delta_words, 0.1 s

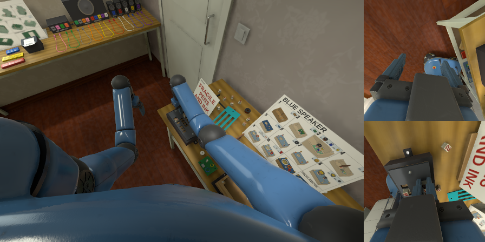R 5 713 491, 11 99 -5, 84 -7 54, 13. L -277 700 480, 0 100 0, 98 0 -17, 94. Base. Camera 1545, 0 86 51, 100 0 0

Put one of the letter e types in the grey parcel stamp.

R right 3 down 3 near 1 tipaway 2 tipleft 5 close 2 L right 0 B500500500
